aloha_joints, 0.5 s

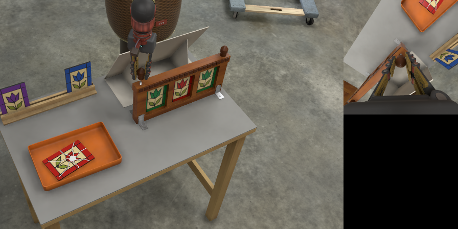R joints 29 27 34 64 1 55 -168, 634 -328 266, 1 1 -100, -66 -75 -1, 29. Torso joints 392. Base. Camera 1642 -869 1354, -54 38 -75, 48 87 9
[0.507, 0.463, 0.592, 1.120, 0.020, 0.956, -2.940, 0.22, 0.392, 0.000, 0.000, 0.000]

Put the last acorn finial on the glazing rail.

[0.506, 0.467, 0.600, 1.124, 0.017, 0.934, -2.937, 0.00, 0.392, 0.000, 0.000, 0.000]
